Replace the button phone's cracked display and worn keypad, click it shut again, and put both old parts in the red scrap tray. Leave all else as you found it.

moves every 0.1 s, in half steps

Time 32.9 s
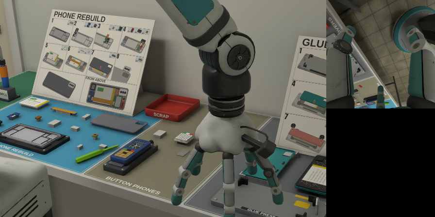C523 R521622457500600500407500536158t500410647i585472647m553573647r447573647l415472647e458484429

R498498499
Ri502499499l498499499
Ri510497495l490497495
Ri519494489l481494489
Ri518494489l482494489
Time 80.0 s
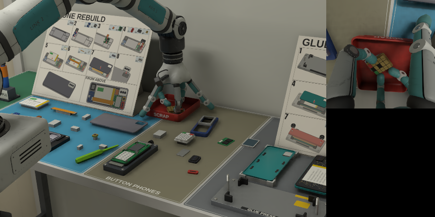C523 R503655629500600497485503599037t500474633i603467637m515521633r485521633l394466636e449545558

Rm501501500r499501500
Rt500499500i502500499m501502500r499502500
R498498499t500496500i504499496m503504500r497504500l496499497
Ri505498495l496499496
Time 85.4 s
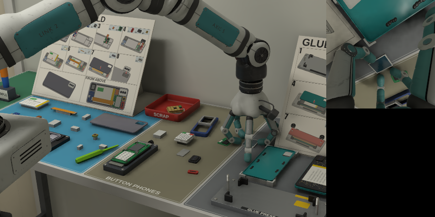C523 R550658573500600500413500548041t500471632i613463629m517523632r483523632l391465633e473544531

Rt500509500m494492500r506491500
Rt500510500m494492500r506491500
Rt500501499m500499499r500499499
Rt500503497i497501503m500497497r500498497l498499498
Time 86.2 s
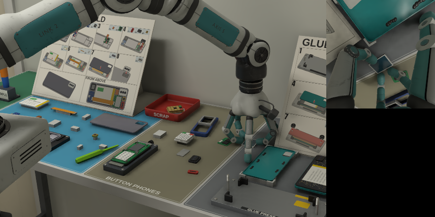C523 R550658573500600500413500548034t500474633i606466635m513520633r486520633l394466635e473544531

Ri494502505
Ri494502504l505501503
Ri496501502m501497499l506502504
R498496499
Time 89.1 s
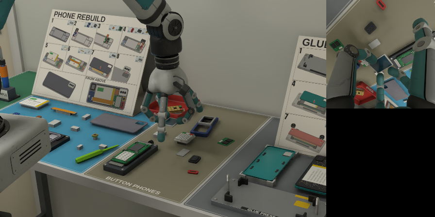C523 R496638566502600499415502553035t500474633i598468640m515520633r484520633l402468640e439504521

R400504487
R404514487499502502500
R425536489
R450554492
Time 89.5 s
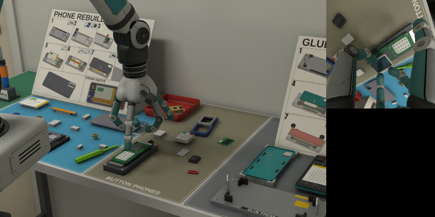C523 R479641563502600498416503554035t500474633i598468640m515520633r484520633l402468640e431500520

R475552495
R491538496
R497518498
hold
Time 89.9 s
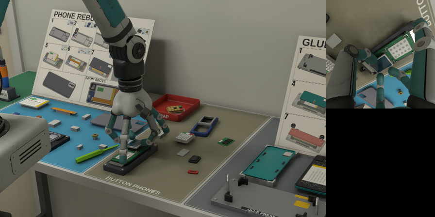C523 R475650563501600498416502554035t500474633i598468640m515520633r484520633l402468640e434503524

R501498498
hold
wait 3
Rm499498499r502497498
R502498497
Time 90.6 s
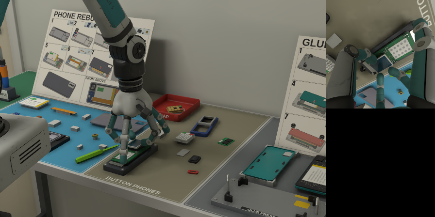C523 R476650563501600498416502554035t500474633i598468640m515520633r484520633l402468640e434503524

hold
R499500497
hold
R499500497502502501500
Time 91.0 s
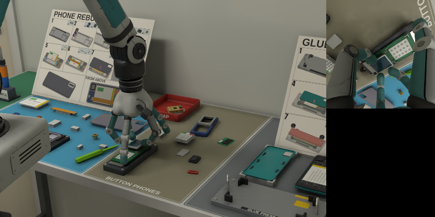C523 R476650563501600498416502554035t500474632i598468640m515520633r485520633l402468640e434503524

R502502497505502503500
R502504497505500503500
R499504497
R498504499
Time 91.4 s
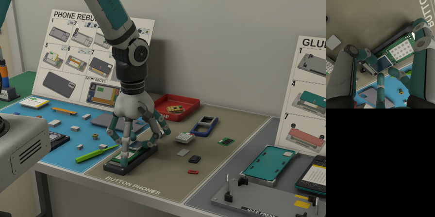C523 R476651563500600500416499554035t500474632i598468640m515520633r485520633l402468640e436503524

hold
hold
R499500497
hold
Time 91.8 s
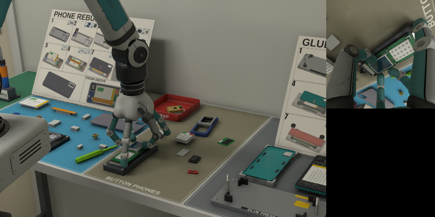C523 R476652563500600500416499554035t500474632i598468640m515520633r485520633l402468640e436504524

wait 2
Rt500502499m500499499r500499499
Rt500500501m500499500r500499500
Rt500499500m500501500r500501500
Rm501501500r499501500
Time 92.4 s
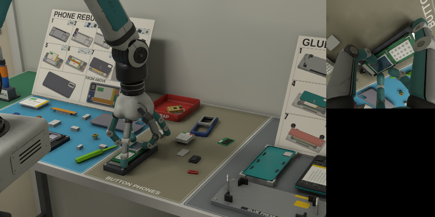C523 R476652563500600500416499554035t500474633i598468640m515520633r485520633l402468640e436504524

Rt500498499m501502500r499502500
Rt500496500i507498495m503504500r497504500l493498495
Ri510497493l490497493
Ri512496491l489497492
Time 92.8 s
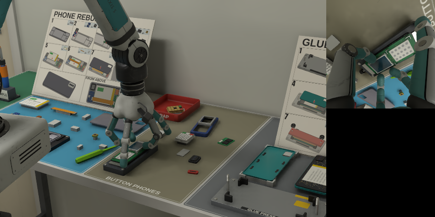C523 R476652563500600500416499554042t500471633i603466637m517524633r483524633l397467637e436504524

Rl492497494
Ri506498495l494498495
hold
hold
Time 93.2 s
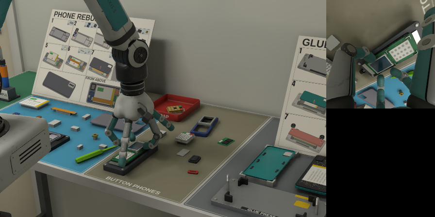C523 R476652563500600500416499554045t500470633i612463630m518525633r482525633l388464630e436504524

R500476500t500498501i501500499m501502501r499502501
R505452503
R522434518500498500500
R544434535500496500500t500499500
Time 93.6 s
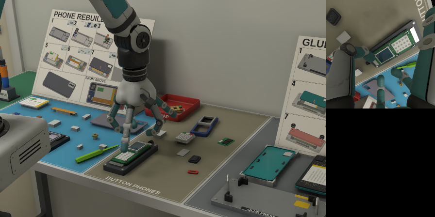C523 R479641565500600501415500553048t500468633i613463629m519526634r482526633l388464630e432501521

R566456555500494500500r499500500
R581482566500492500500
R587496572500490500500
R587498572500490500500
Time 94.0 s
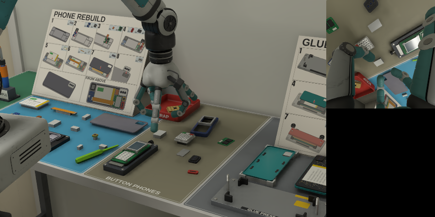C523 R496638580499600500412499548049t500468633i613463629m519526634r481526634l388464630e439506527

R585498571500490500500
R583498570501490498500
R585500571501492498500
R583508567501492498500
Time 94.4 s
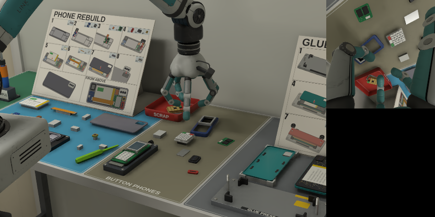C523 R515638596499600499409499542049t500468633i613463629m519526634r481526634l388464630e450519536

R568530557501494498500
R551550542501496498500
R527552524
R510540507502498497500
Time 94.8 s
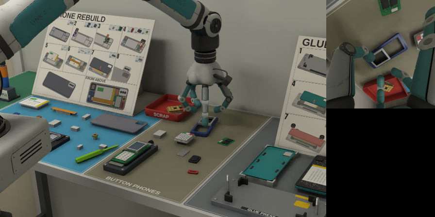C523 R524648604499600499408500539049t500468633i613463629m519526634r481526634l388464630e458535544

R500518500
R498504499
hold
hold
R498508499
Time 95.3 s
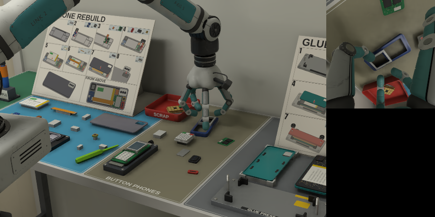C523 R524650604500600500408500538049t500468633i613463629m519526634r481526634l388464630e459536544

R499518497500502500500
R499520497
R498514499
R498510499
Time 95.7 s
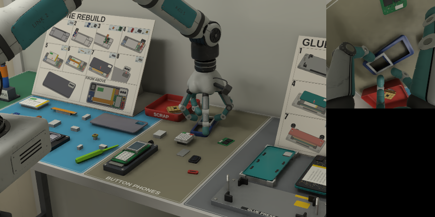C523 R524654604500600500408500539049t500468633i613463629m519526634r481526634l388464630e459538545

R498506499
hold
hold
Rt500503499m499498499r502498499
Rt500507499m497495499r504495499
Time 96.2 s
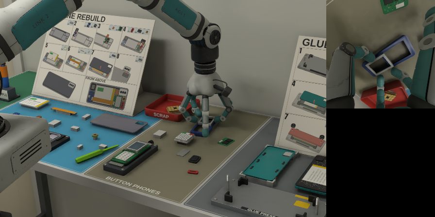C523 R524655604500600500408500539047t500469633i613463629m518526633r481525633l388464630e460539545

R499500497t500510499m495492499r506492499
Rt500509500m493491500r507491500
R498500499t500496500m500498498r500498498
Rt500498498i496501504m499497496r501497496l503501503
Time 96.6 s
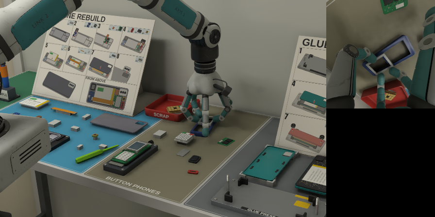C523 R524655604500600500408500539040t500471634i613463629m516522634r484522634l388464630e460539545

Rt500499497i494502505l506502505
Rt500505497i494502505m497496498r502496498l506502505
Rt500505498i494502505m498496499l506502505
Ri494502505l506502505
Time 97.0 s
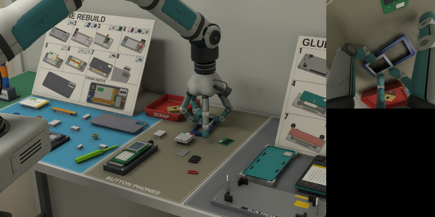C523 R524655604500600500408500539040t500471632i606466635m516522633r484522633l394466635e460539545

Rt500504499i494502505r502495499l506502505
R499496497i494502504m499495498r502495498l506502504
R499494497l502501501
R498490499
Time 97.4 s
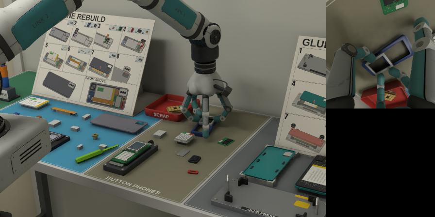C523 R524654604500600500408500539039t500470633i599468640m516521633r485521633l400468640e460539545

R498484499i496501502r501496498l502501501
R498480499i496502502r500496498l504501503
R498480499
R498484499t500505497i497501502l503501502
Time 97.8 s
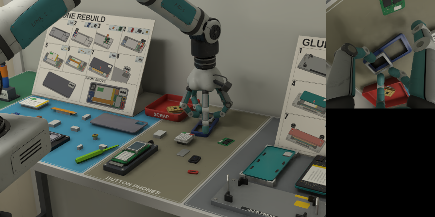C523 R524651604500600500408500539039t500470633i595469642m516521633r485521633l402468641e459537544

Rm500496499l500500499
hold
Rr500495498l501500500
Rl503501502
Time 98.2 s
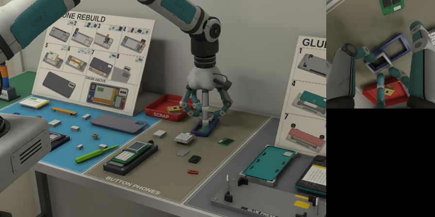C523 R524650604500600500408500539039t500470633i594470643m516521633r485521633l404469641e459536544

R499486497
R496464495
R481446485
R459438467500502500500
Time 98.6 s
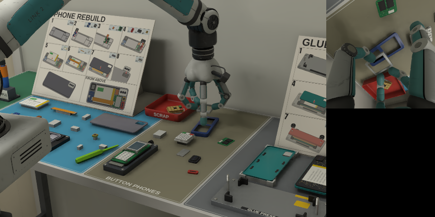C523 R522643602500600500408500539039t500470633i594470643m516521633r484521633l407470643e457531542

R440450449500506500500
R425472436498508499500
R415492429498508499500
R412498427498510499500
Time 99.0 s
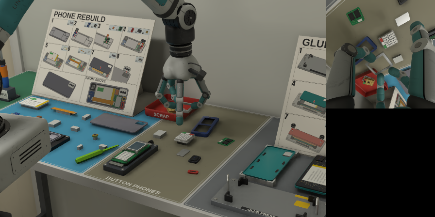C523 R506638588502600500411502545039t500470633i594470643m516521633r484521633l407470643e446515534

R413498425497510501500
R413498428497510501500
R413500428498508499500
R413502428498508499500
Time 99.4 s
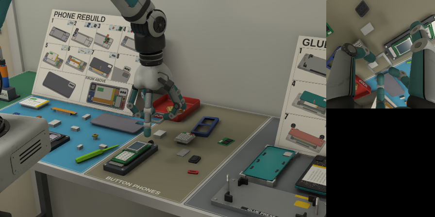C523 R487638572503600499414503551039t500470633i594470643m516521633r484521633l407470643e435504524

R423516435497508501500
R438540445497506501500
R459552464
R481546482
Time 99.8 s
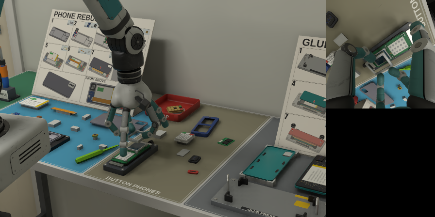C523 R475646562503600497416504554039t500470633i594470643m516521633r484521633l407470643e431501521

R495530494
R499512497
hold
hold
R498502499
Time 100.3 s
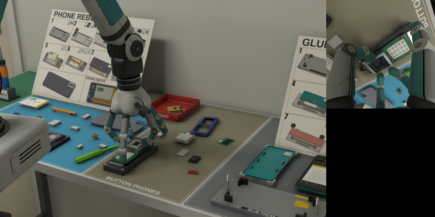C523 R475649562503600497416504554039t500470633i594470643m516521633r484521633l407470643e433502523

R500504500
R501504498
R499504497
R499506497
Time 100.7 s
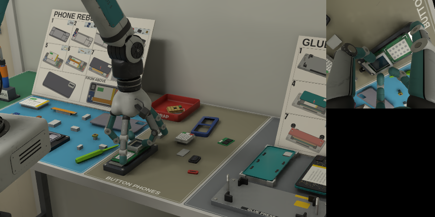C523 R475650562503600497416504554039t500470633i594470643m516521633r484521633l407470643e434503524

hold
R500502500
hold
R499500497
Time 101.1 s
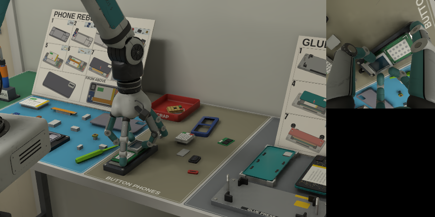C523 R475651562503600497416504554039t500470633i594470643m516521633r484521633l407470643e434503525

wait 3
Rt500503498m500498499r500498499
Rt500501500m500499500r501500500
Rt500499500m500501500r500501500
Rm501501500r499501500
Rt500498500m501502500
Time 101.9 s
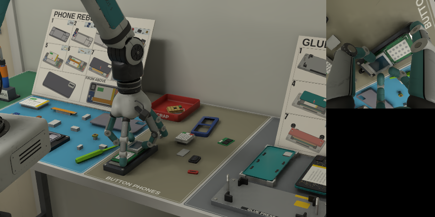C523 R475651562503600497416504554040t500469633i594470643m516522633r484522633l407470643e434503525

Rt500496502i509497495m503505500r496504500l491497495
Rt500497501i513496492m503505500r497505500l487496492
Rt500499500i512496492l485495489
Rt500501499
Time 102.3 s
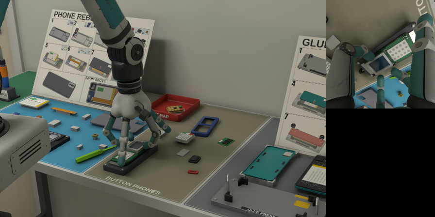C523 R475651562503600497416504554050t500466634i606466636m519526633r481526633l394466635e434503524

Ri505498496l493498494
R501496498502500501500i505498496l496499497
R503490495505500503500i505499496l496499496
R505488493507500505500t500504499i504499496m498497499r502497499l497499497
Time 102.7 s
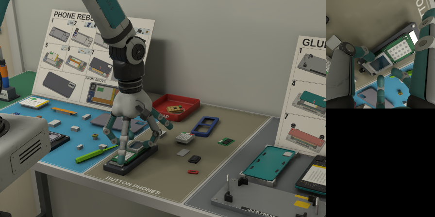C523 R476650562501600499416502554050t500467634i610464632m519527633r481526633l389464631e434503524

Rt500505499m497496499r503496499
R500498500
Rm497496500r503496500
Rm497496500r503496500
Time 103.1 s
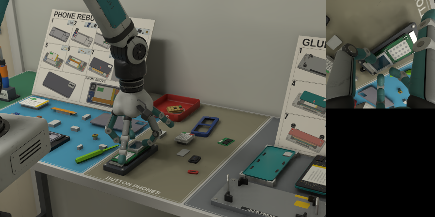C523 R476650562500600500416500554039t500472633i609465632m516522633r484522633l387464629e434502523

Rr502497500
Rt500504500
Rt500503499i503499497m499499499r500499499l501500501
Rt500504498i501500499m498497498r501498498l504501504
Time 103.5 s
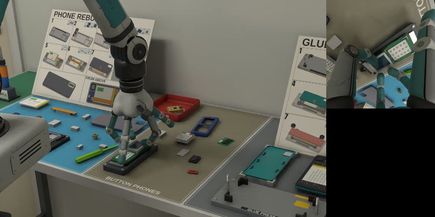C523 R476650562500600500416500554033t500475632i609465632m514520632r486519632l387464629e434502523

Rt500501500i503499497m500499500r500500501l500499500
Rt500501500m499499500r501499500l500500499
Rt500500501m501501501r500501501l498500498
Rl499500499
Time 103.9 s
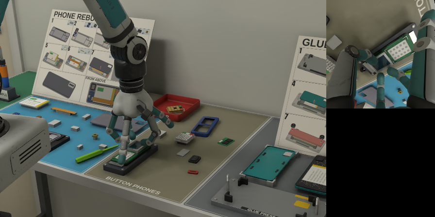C523 R476650562500600500416500554032t500476632i609465633m514519632r486520632l387464629e434502523

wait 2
R499502497i504499496
R499506497
R499510497
R501512498
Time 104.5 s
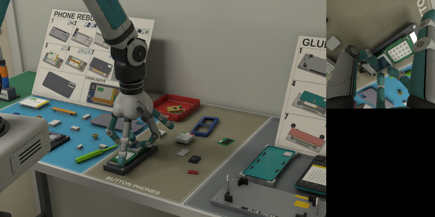C523 R476651562500600500416500554032t500476632i609465632m514519632r486520632l387464629e435503523

R500514500
R498520499
R499526497t500499501m500501501r499500501
R499530497t500500501i502499498m500500501r500499501l503501502
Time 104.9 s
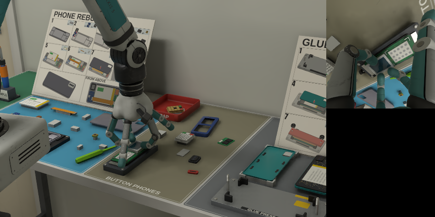C523 R476652562501600501416500554032t500476631i609465632m514519631r486520631l387464629e436504524

Ri500499500l505502505
Ri499500500l506502505
R499518497t500501502i499500500
R499508497
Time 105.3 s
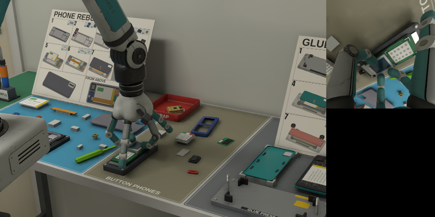C523 R476652562501600501416500554032t500476630i608465633m514519630r486520630l392465634e436504524

R499494497i496501503l503501502
R499484497
R499484497t500498501i499500501m501501501r498501501l499500500
Rt500494501i505499496m503505501r496505501l494498496
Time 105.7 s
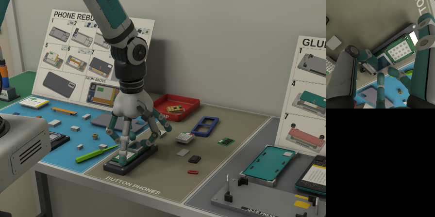C523 R476650562500600500416500554032t500476632i605466636m514519632r486519632l395466636e434503523

Rt500491502i508498494m505507501r495507501l492497493
hold
hold
Rl496499496
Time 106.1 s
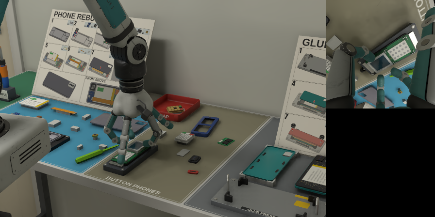C523 R476650562500600500416500554049t500468634i613464629m519526633r481526633l390464632e434502523

hold
hold
R497506501
R497514501t500502499m499498499r501499499l497499497
Rt500505499m497496499r503496499
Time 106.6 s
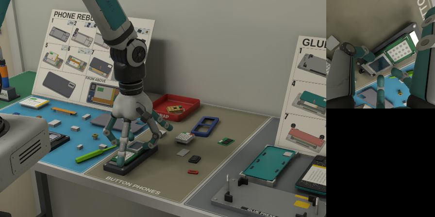C523 R475652562500600500416500554048t500468633i613464629m519526633r482526633l390464632e435503524

R500502500t500508499m495493499r505493499
Rt500510500m494491500r506491500
Rt500498500m499498500r501498500l498499498
Ri499500501m500500499r500499498l499500499
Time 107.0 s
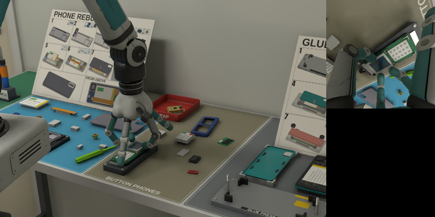C523 R475651562500600500416500554040t500471634i613464629m516522634r484522634l389464631e435503524

Ri498501502r499500497l501500500
R499498497t500503498i497501503m498497498r502497498l501500501
R499494497
Rt500503499m498497499r502497500
